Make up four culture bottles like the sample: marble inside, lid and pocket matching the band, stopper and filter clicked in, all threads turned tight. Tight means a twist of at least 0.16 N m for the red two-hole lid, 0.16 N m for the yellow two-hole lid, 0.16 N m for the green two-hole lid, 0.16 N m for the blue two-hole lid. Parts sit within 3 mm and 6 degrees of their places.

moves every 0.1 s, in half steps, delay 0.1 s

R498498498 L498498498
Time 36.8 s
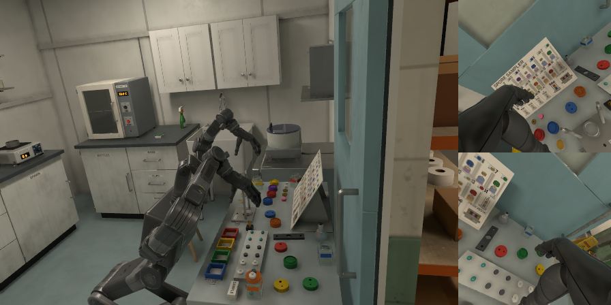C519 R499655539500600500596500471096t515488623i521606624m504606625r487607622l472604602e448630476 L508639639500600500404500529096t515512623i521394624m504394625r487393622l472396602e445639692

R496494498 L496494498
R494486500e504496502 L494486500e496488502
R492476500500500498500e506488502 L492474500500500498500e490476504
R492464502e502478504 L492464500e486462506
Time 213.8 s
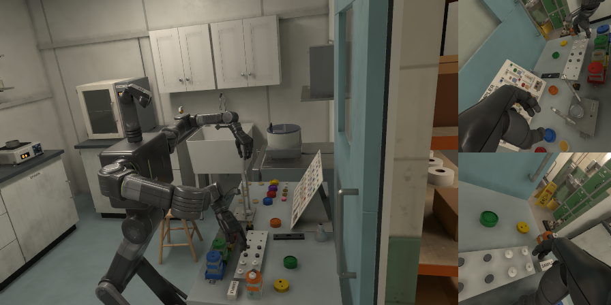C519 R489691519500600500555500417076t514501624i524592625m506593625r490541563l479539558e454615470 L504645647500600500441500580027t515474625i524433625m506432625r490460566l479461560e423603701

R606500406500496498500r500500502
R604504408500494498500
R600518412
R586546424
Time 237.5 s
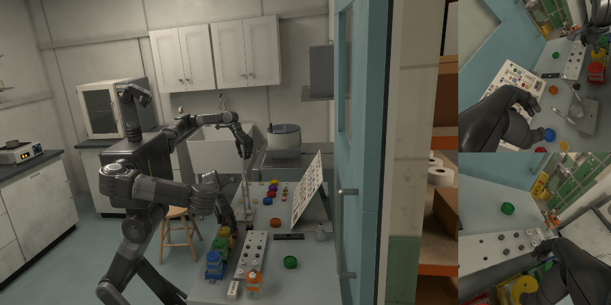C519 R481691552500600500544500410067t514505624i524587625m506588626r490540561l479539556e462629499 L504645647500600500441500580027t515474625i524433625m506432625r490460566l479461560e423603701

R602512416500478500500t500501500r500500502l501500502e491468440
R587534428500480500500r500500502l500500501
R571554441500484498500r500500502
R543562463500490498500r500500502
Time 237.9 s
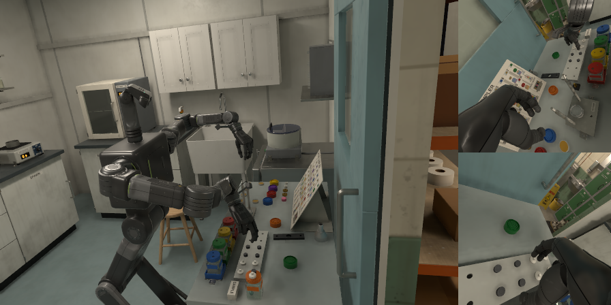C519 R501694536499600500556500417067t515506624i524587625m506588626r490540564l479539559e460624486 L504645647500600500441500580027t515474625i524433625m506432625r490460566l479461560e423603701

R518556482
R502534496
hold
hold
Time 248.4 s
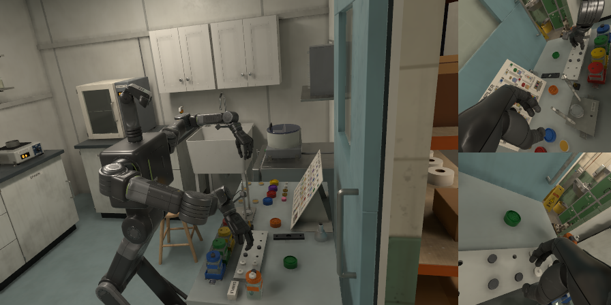C519 R494702534500600500560500420039t515519625i524574626m507574626r490540566l479539560e458628483 L504645647500600500441500580027t515474625i524433625m506432625r490460566l479461560e423603701

R500504498
R498500498
hold
hold
hold
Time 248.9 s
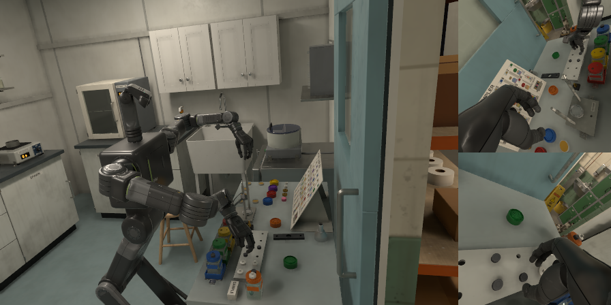C519 R495705534500600500560500420039t515519625i524574626m507574626r490540566l479539560e458629484 L504645647500600500441500580027t515474625i524433625m506432625r490460566l479461560e423603701

R498510498500502500500t500506500i500494500m500494500
R496522500
R496532500t500506500i500494500m500494500
R498530500t500506500i500494500m500494500
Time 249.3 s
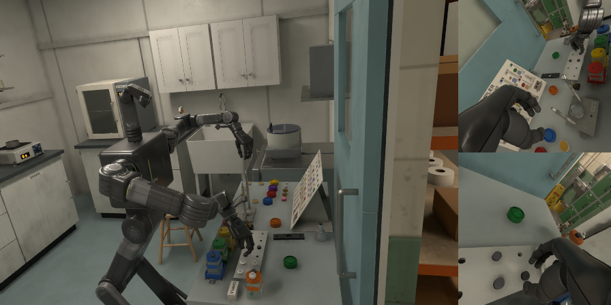C519 R494708534500600500560500420029t515524625i524569626m507568626r490540566l479539560e457631484 L504645647500600500441500580027t515474625i524433625m506432625r490460566l479461560e423603701

R500526498t500506500i500494500m500494500
R500516498t500506500i500494500m500494500
R498508498t500506500i500494500m500494500
R498502500t500506500i500494500m500494500
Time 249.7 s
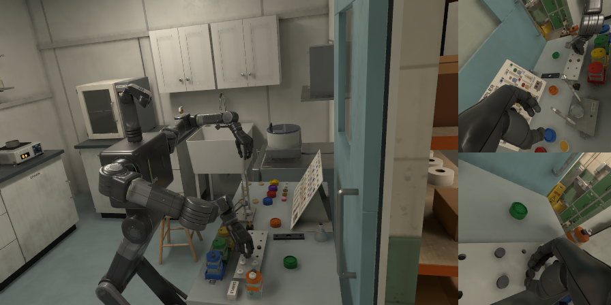C519 R495712534500600500559500420016t515530625i524562626m507562626r490540566l479539560e457634485 L504645647500600500441500580027t515474625i524433625m506432625r490460566l479461560e423603701

Rt500506499i500494499m500494499
Rt500501499m500499499
Rt500508498m499496498
Rt501513496i499496498m499495497r500500497l500500498
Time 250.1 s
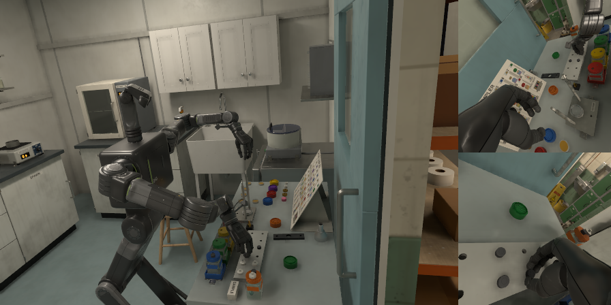C519 R495712534500600500559500420012t515531625i524558626m507559626r490540566l479539560e457634485 L504645647500600500441500580027t515474625i524433625m506432625r490460566l479461560e423603701

Rt501517495i498494498m499493497l501500497
hold
Rr500500497l501501497
R498498498t501512496i499494498m500494498
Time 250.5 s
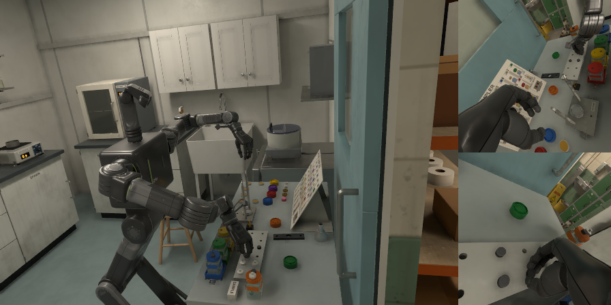C519 R495712534500600500559500420010t515533625i524558626m506558625r491540563l479539557e457634485 L504645647500600500441500580027t515474625i524433625m506432625r490460566l479461560e423603701

R498494498t501511497i499495498m500495498r500500497l500500498e504492502
R500484498t500509497r499500497l500500498e506486500
R500472498t500508498i499496499m500496498l500500498e504482494
R492448500r500501498l500501498e504474488
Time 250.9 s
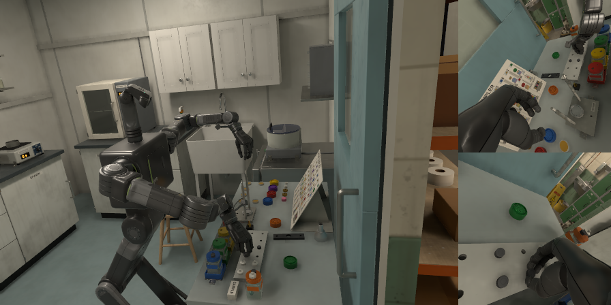C519 R495711534500600500560500420010t515533625i524558625m506559626r490540559l479540554e457633485 L504645647500600500441500580027t515474625i524433625m506432625r490460566l479461560e423603701

R476420502500496500500t500508498e504458480
R450406505500492500500r500502500e503452474
R422412510500486500500e500458478
R402432514500484500500t500507498i500497499l500500501e504460490
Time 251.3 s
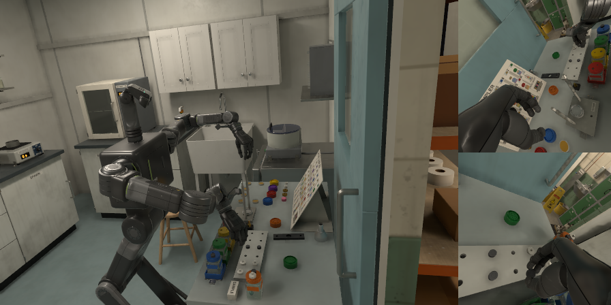C519 R488696535500600500562500422011t515533625i524558626m506559626r490542558l479541553e458626482 L504645647500600500441500580027t515474625i524433625m506432625r490460566l479461560e423603701

R392450516500482500500e510458502
R406472512500484502500m501497499e508478510
R432494509500488502500e506496512
R462508505e504508510
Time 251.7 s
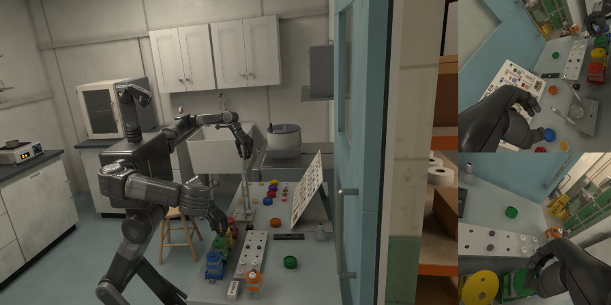C519 R469687538501600500571500429011t515533625i524558626m506559626r490542559l478541553e459619481 L504645647500600500441500580027t515474625i524433625m506432625r490460566l479461560e423603701

R484508502e502510508
R494502498500498502500
hold
hold
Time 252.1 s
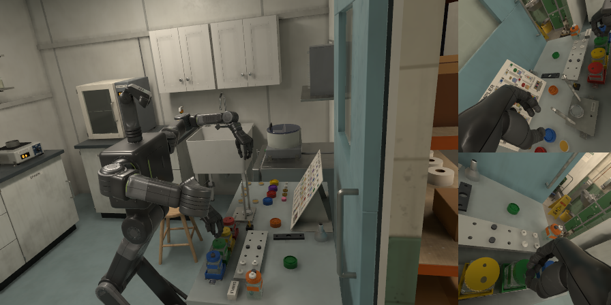C519 R466688539500600500572500431011t515533625i524558626m507559626r490542559l478541554e459620482 L504645647500600500441500580027t515474625i524433625m506432625r490460566l479461560e423603701

R500504500t500509498i499496498m499495498r500499501
R500510500t501513496i498494497m499493497
R498514500t501516495i498492497m499492496r500500499l500500499
R498514498t501516495r500501498l500501498
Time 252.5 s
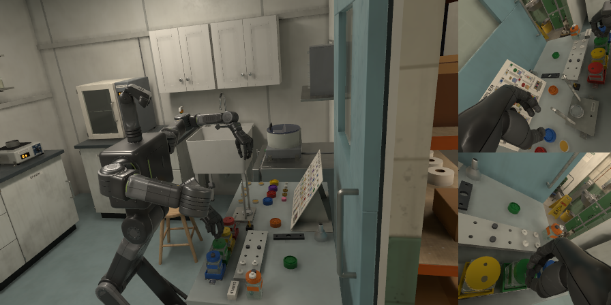C519 R466690539500600500573500431010t515533625i524558625m506559626r490541559l478541554e459621482 L504645647500600500441500580027t515474625i524433625m506432625r490460566l479461560e423603701

R498512498
R500510498500500498500r500501498
R500510498
R500508498
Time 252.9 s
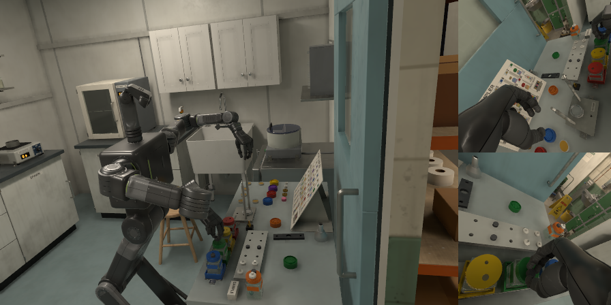C519 R466692539500600500573500431010t515533625i524557625m506558625r490543557l478542552e459622482 L504645647500600500441500580027t515474625i524433625m506432625r490460566l479461560e423603701

hold
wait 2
Rt500508498i499496499m500496499
R498496498t500499500i500499500m500499500
Ri500501500m500501500
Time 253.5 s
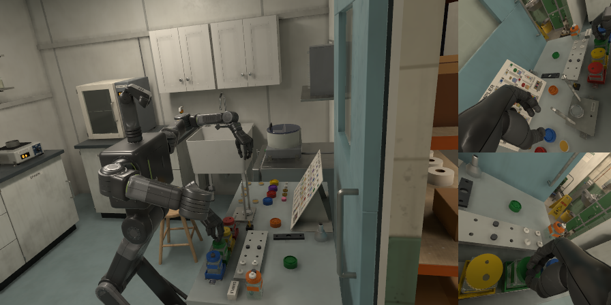C519 R466693539500600500573500431010t515533625i524558625m506559625r490543557l478542552e459623482 L504645647500600500441500580027t515474625i524433625m506432625r490460566l479461560e423603701

R500496498t500499500i500502500m500502500
R500496498t500499500i500503500m500503500
R500494498t500498500i500503500m500503500
R498488498t500496500i500506500m500505500r500499502l500499501
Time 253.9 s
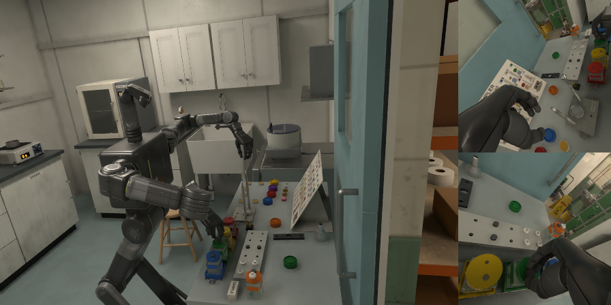C519 R466693539500600500573500431014t515531625i524560626m506561626r490543557l478542552e459623482 L504645647500600500441500580027t515474625i524433625m506432625r490460566l479461560e423603701

R500484496t500497500i500505500r500497504l501498505
R512486484i500503500r500498506l500499504
R523494474r500500504e494478478
R518506478r500500503l500500502
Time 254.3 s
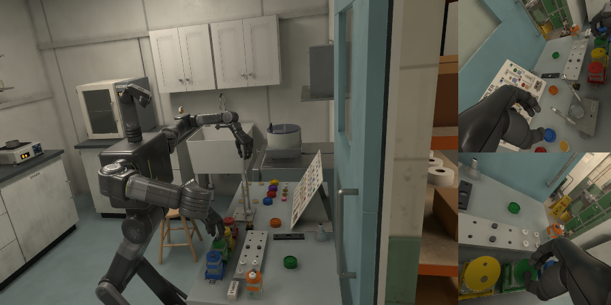C519 R467690538501600500573500431023t515528625i524565626m506566626r490540560l478540555e458621481 L504645647500600500441500580027t515474625i524433625m506432625r490460566l479461560e423603701

R506514490r500499503
R498518496r500499503
R498520498t500501500l500500502
R496528496
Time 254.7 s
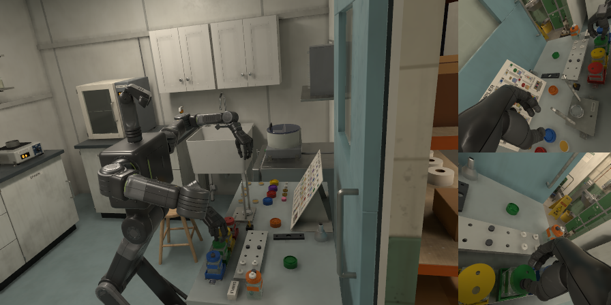C519 R469691535501600501573500431022t515528625i524565626m506566626r490540564l478540557e458620478 L504645647500600500441500580027t515474625i524433625m506432625r490460566l479461560e423603701

R496534496t501500500r500500501
R496536494l501499501
Rt501497501
hold
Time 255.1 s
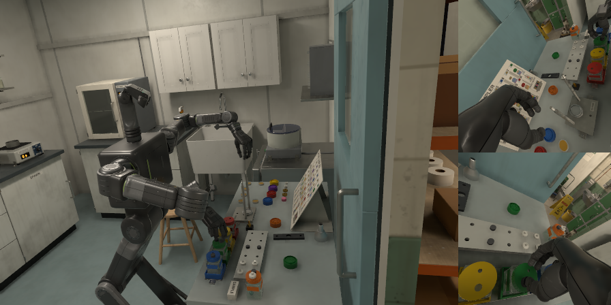C519 R468692536501600502573501431019t514531623i524565626m506566626r490540566l478540559e457621478 L503645647500600500441500580027t515474625i524433625m506432625r490460566l479461560e423603701

Rt501495502
Rt502495503
R500522492t502487503i500507500m500506500
R502500492t502483503i500509500m500508500
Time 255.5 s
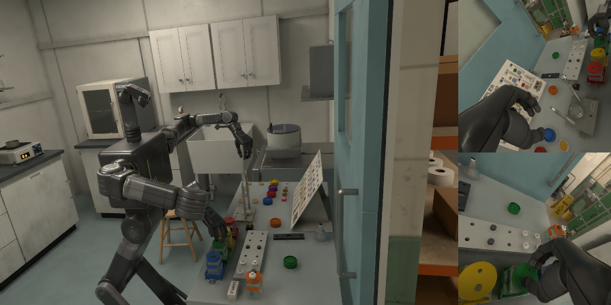C519 R469692536501600502573501432020t514531623i524565626m506566626r490540566l479539559e457621477 L504645647500600500441500580027t515474625i524433625m506432625r490460566l479461560e423603701

R504482494t502482502m500507499
R502468500t501483501e508480510
R510466504t499498500
R530476509498496500500t499505499
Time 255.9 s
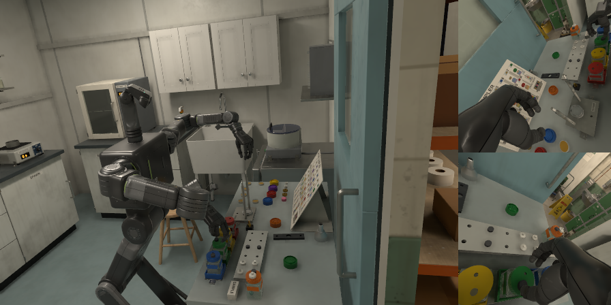C519 R470689535500600501573501431045t517514625i524574626m506573625r490540566l479539559e458619477 L504645647500600500441500580027t515474625i524433625m506432625r490460566l479461560e423603701

R562494513500492500500t499507499
R594514520500488500500t499505499e510490520
R616528524500486498500e513496530
R623534527500484498500e515504540
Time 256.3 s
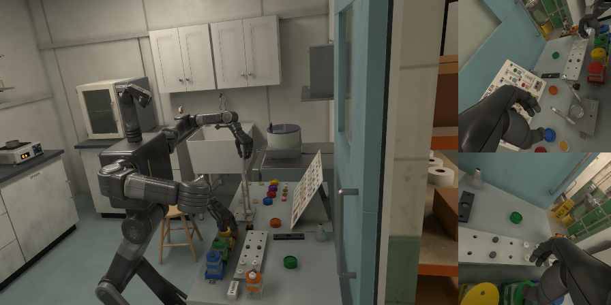C519 R480687538500600500576500435041t515518624i524574626m506574625r490540566l479539559e459616479 L504645647500600500441500580027t515474625i524433625m506432625r490460566l479461560e423603701

R619542526500484498500e513516540
R608556522500486500500e511528544
R580562516502490500500
R548558509502494498500
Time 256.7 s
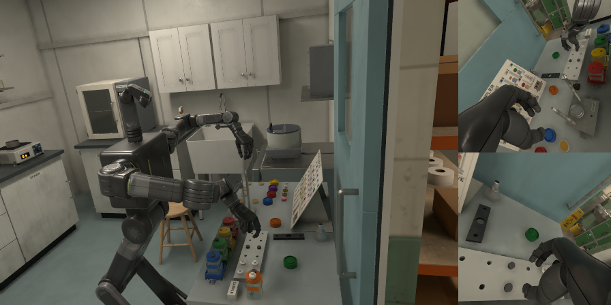C519 R504696543499600499582500443040t515519624i524574626m506574625r490540566l479539559e461618488 L504645647500600500441500580027t515474625i524433625m506432625r490460566l479461560e423603701

R518542504
R504520500
hold
R498498498
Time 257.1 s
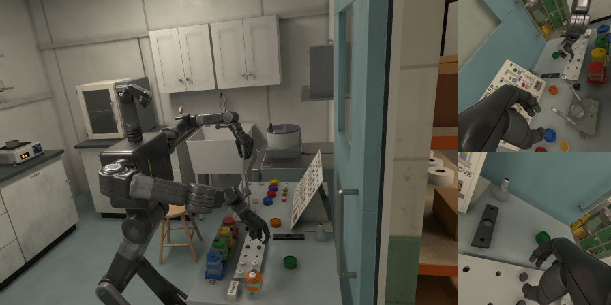C519 R510705545500600500583500445040t515519624i524574626m506574625r490540566l479539559e462624492 L504645647500600500441500580027t515474625i524433625m506432625r490460566l479461560e423603701

hold
R498502498t500502500i500497500m500498500
R498512498t500504500i500494500m500496500
R498522498t500504500
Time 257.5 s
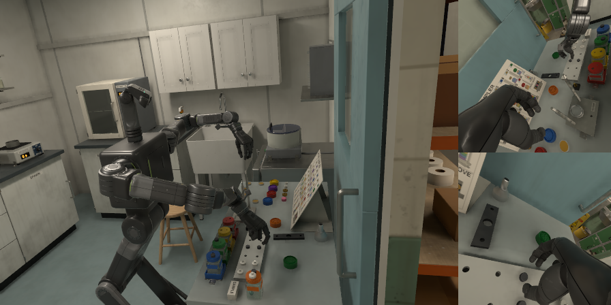C519 R510705545500600500583500445038t515520624i524573626m506573625r490540566l479539559e462624491 L504645647500600500441500580027t515474625i524433625m506432625r490460566l479461560e423603701

R496530500500498500500t500504500i500494500m500496500
R496532500t500504500i500494500m500496500
R498526498t500504500i500494500m500496500e500512512
R498518498t500504500i500494500m500496500
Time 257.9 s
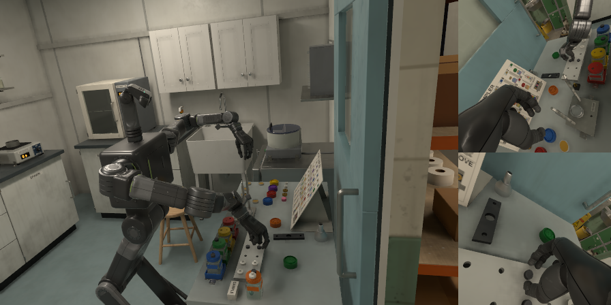C519 R510711545500600500584500445027t515525624i524565626m506568625r490540566l479539559e461628492 L504645647500600500441500580027t515474625i524433625m506432625r490460566l479461560e423603701

Rt500504500i500494500m500496500
Rt500504500i500494500m500496500
Rt500505500i500494500m500496501
Rt500505500i499493499m500496500
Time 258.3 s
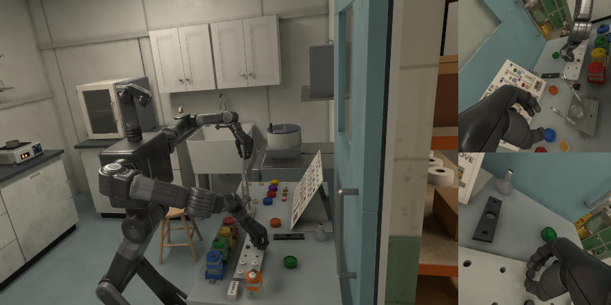C519 R510712545501600500584500445017t515529624i524559626m506563625r490540566l479539559e461628493 L504645647500600500441500580027t515474625i524433625m506432625r490460566l479461560e423602701

Rt500505500i499493499m500495500
Rt500500499i499498499m500494500
hold
Rt501505499i499496499m500500499
